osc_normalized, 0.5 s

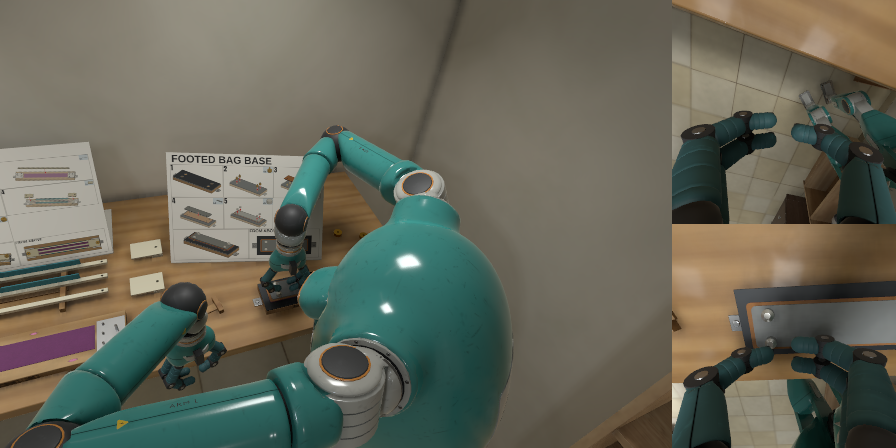R 291 -122 857, 0 0 -100, -71 -71 0, 17, tips 0 -19 133, 12 15 130, -12 14 130. L 339 177 881, 0 0 -100, -50 -87 0, 14, tips 0 16 129, 12 -15 131, -12 -15 131. Base. Camera 20 503 1700, 20 -72 -66, -92 -37 14

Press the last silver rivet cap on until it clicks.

[-0.005, 0.009, 0.055, 0.000, 0.000, 0.000, 0.45, 0.000, -0.067, -0.002, 0.000, 0.075, 0.000, 0.000, 0.079, 0.000, 0.000, 0.000, 0.000, 0.000, 0.000, 0.000, 0.78, 0.000, 0.000, 0.000, 0.000, 0.000, 0.000, 0.000, 0.000, 0.000, 0.000, 0.000, 0.000]
